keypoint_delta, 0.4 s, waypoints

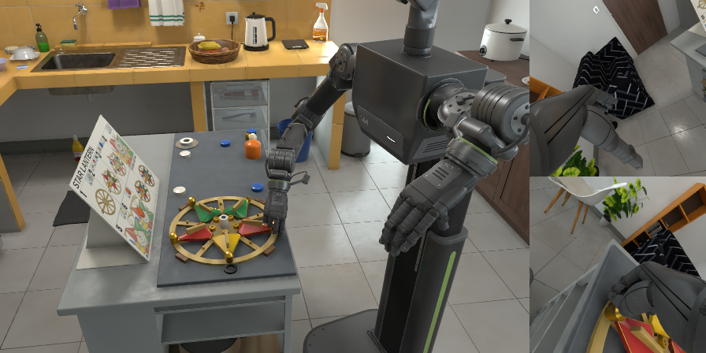R 33 797 1004, -11 99 0, -7 -1 -100, 0, tips 19 42 100, 21 46 106, 5 38 100, -9 36 47, -18 35 43. L 215 404 504, 0 100 0, 93 0 36, 81, tips 13 10 103, 18 -89 104, 3 -90 105, -11 -90 102, -24 -88 86. Base. Camera 830, 0 52 85, 100 0 0

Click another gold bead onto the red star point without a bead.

R498506502501500501500500501t499522486i493477488m499492495r500500500l501499501 L499500501500499499500500499t500500500 B500500500
